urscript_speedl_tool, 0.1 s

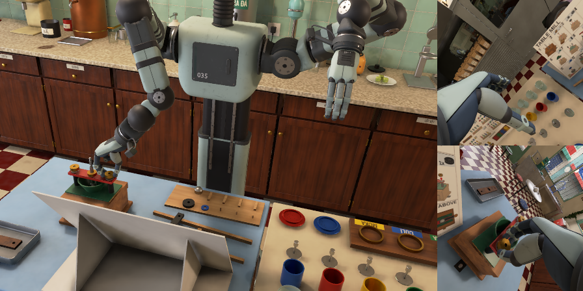R -268 616 871, 0 100 0, -99 0 14, 18, tips 12 24 104, 20 54 104, 5 54 105, -8 36 47. L 263 331 762, 0 100 0, 25 0 97, 81, tips 13 10 103, 18 -89 104, 3 -89 105, -11 -90 102. Base. Camera 776, 3 51 86, 100 -6 0

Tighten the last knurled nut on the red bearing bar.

speedl(in_tool([0.000, 0.000, 0.000, -0.02, 0.00, 2.08]), a=5) # right
rq_move(247) # right
set_thumb([0.000, 0.000, 0.000]) # right
set_index([0.000, 0.000, 0.000]) # right
set_middle([0.000, 0.000, 0.000]) # right
set_ring([0.000, 0.000, 0.000]) # right
speedl(in_tool([0.000, 0.000, 0.000, 0.00, 0.00, 0.00]), a=5) # left
rq_move(0) # left
set_thumb([0.000, 0.000, 0.000]) # left
set_index([0.000, 0.000, 0.000]) # left
set_middle([0.000, 0.000, 0.000]) # left
set_ring([0.000, 0.000, 0.000]) # left
set_base([0.000, 0.000, 0.00])
